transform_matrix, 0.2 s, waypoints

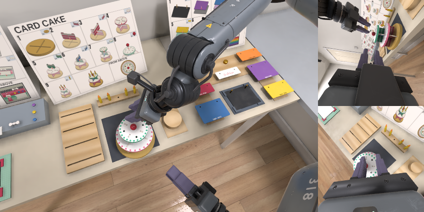R 445 -76 150, 53 29 -80, 48 -88 0, 30. L 243 -27 121, 100 -6 -1, -1 1 -100, 20. Base. Camera 231 82 646, 30 -41 -86, -75 -65 5
right matrix: 0.703 0.475 0.529 0.445 0.378 -0.880 0.288 -0.076 0.602 -0.003 -0.798 0.150; gripper: 0.030
left matrix: -0.056 -0.006 0.998 0.243 -0.998 0.007 -0.056 -0.027 -0.006 -1.000 -0.006 0.121; gripper: 0.020
base: 0.000 0.000 0.000

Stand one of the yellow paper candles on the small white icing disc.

right matrix: 0.695 0.505 0.512 0.477 0.406 -0.863 0.301 -0.109 0.594 -0.002 -0.805 0.144; gripper: 0.026
left matrix: -0.055 -0.006 0.998 0.242 -0.998 0.007 -0.055 -0.028 -0.006 -1.000 -0.006 0.121
